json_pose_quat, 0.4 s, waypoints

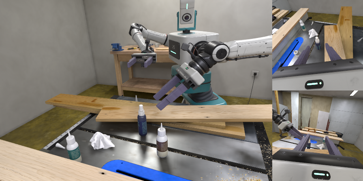R 402 250 230, 38 93 0, 93 -38 1, 70. L 357 475 139, 76 -6 -64, -8 -100 0, 70. Camera 491 1056 424, -8 -93 -37, -99 12 -8
{"right": {"position": [0.402, 0.250, 0.230], "rotation": [0.393, -0.584, -0.397, -0.589], "gripper": 0.070}, "left": {"position": [0.357, 0.475, 0.139], "rotation": [0.018, 0.905, -0.038, 0.422], "gripper": 0.070}}

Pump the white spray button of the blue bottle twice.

{"done": true}
